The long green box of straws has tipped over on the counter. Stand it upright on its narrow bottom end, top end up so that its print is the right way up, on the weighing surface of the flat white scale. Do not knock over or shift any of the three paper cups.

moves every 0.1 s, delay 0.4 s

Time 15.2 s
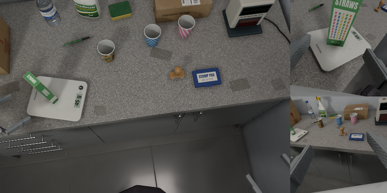C572 R585696263455525586588493548104e637722166 L389741316566539564569501428104e379704214

hold
hold
hold
hold
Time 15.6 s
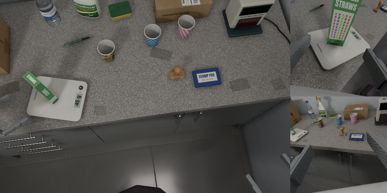C572 R584696263455525586588493548104e637722166 L388741316566539564569501428104e379704214

hold
hold
hold
hold
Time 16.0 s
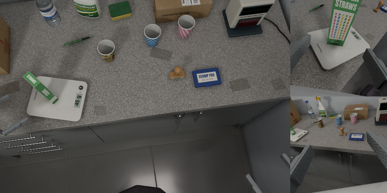C572 R584696263455525586588493548104e637722166 L388741316566539564569501428104e379704214

hold
hold
hold
hold
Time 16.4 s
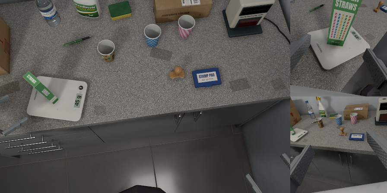C572 R584696263455525586588493548104e637722166 L388741316566539564569501428104e379704214

done
